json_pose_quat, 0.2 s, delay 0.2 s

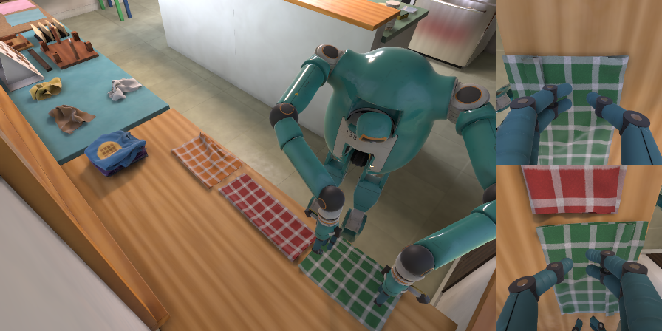R 523 36 859, 7 13 -99, -97 23 -4, 16, tips 0 -17 145, 12 16 146, -12 16 146. L 564 243 839, 5 -2 -100, 97 -25 5, 19, tips 0 18 146, 12 -17 146, -12 -17 147. Base. Camera 1032 70 1761, -56 -36 -74, -54 84 0
{"right": {"position": [0.523, 0.036, 0.859], "rotation": [0.068, -0.621, 0.781, 0.029], "gripper": 0.016, "thumb": [0.000, -0.017, 0.145], "index": [0.012, 0.016, 0.146], "middle": [-0.012, 0.016, 0.146]}, "left": {"position": [0.564, 0.243, 0.839], "rotation": [0.022, 0.790, 0.613, 0.013], "gripper": 0.019, "thumb": [0.000, 0.018, 0.146], "index": [0.012, -0.017, 0.146], "middle": [-0.012, -0.017, 0.147]}, "base": [0.000, 0.000, 0.000]}

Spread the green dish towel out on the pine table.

{"right": {"position": [0.535, 0.042, 0.809], "rotation": [0.072, -0.620, 0.781, 0.027], "gripper": 0.020, "thumb": [0.000, -0.019, 0.145], "index": [0.012, 0.018, 0.147], "middle": [-0.012, 0.018, 0.146]}, "left": {"position": [0.579, 0.238, 0.808], "rotation": [0.023, 0.789, 0.613, 0.016], "thumb": [0.000, 0.019, 0.146], "index": [0.012, -0.018, 0.147], "middle": [-0.012, -0.018, 0.147]}}
